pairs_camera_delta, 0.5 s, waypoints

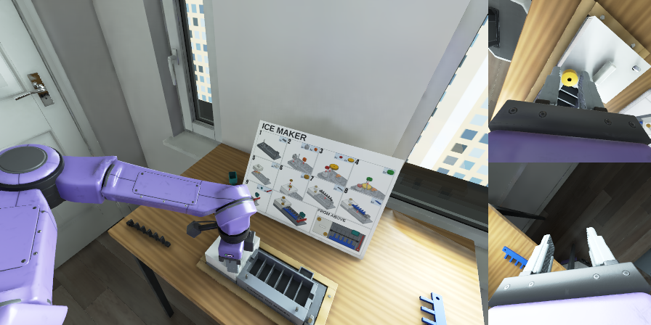R 604 337 233, 36 65 67, 32 60 -74, 56. L -23 246 588, -1 78 63, 18 -62 77, 32. Base. Camera 641, 0 -78 -63

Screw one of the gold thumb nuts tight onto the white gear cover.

R: position x=+0 y=+0 z=+0 | L: position x=+0 y=+1 z=+0 rotation rx=+0.0 ry=-0.5 rz=-0.4 grip=-32 | base forward=+0 left=+0 turn_left=+0.0
